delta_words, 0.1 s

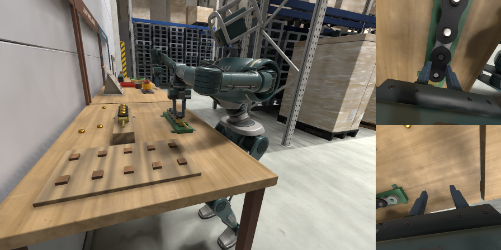R -213 144 1231, 0 100 -1, -28 1 96, 55. L -36 234 849, 0 100 0, 94 -1 33, 34. Base. Camera 307, 1 33 94, 100 -4 0

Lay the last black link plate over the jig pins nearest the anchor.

R right 0 L down 7 tipaway 0 close 34 B500500500
